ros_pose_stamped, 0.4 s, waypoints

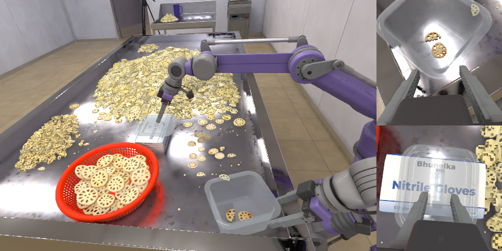R 762 -280 112, 44 0 -90, 0 -100 0, 37. L 363 132 97, 52 -25 -82, -43 -90 0, 65. Camera 522 472 605, 13 -81 -58, -99 -11 -6
right_pose: {position: {x: 0.7620, y: -0.2799, z: 0.1120}, orientation: {x: 0.975, y: -0.001, z: 0.224, w: 0.002}}
right_gripper: {position: 0.0370}
left_pose: {position: {x: 0.3629, y: 0.1322, z: 0.0966}, orientation: {x: 0.930, y: -0.212, z: 0.294, w: 0.067}}
left_gripper: {position: 0.0653}

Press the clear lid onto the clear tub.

right_pose: {position: {x: 0.7739, y: -0.2791, z: 0.0890}, orientation: {x: 0.974, y: 0.006, z: 0.226, w: -0.001}}
left_pose: {position: {x: 0.3630, y: 0.1322, z: 0.0970}, orientation: {x: 0.930, y: -0.212, z: 0.294, w: 0.067}}
left_gripper: {position: 0.0651}
